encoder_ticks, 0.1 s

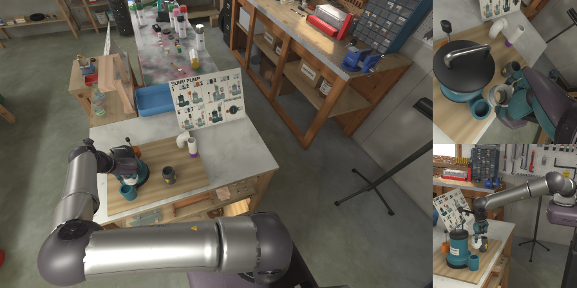R joints -74 77 -61 72 -142 -67 -81, 514 324 1025, -1 19 -98, 24 -95 -18, 30, tips 15 17 124, 16 78 126, 6 45 64, -10 43 56, -22 42 51. Torso joints 887. Base. Camera 12 131 1765, 57 -22 -79, -36 -93 0
1205,2922,1356,2864,433,1289,1123,30,15,17,124,16,78,126,6,45,64,-10,43,56,-22,42,51,887,0,0,2048

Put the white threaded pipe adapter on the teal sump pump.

1199,2948,1376,2823,439,1325,1097,15,17,39,119,18,54,120,6,45,64,-10,43,56,-22,42,52,887,0,0,2048
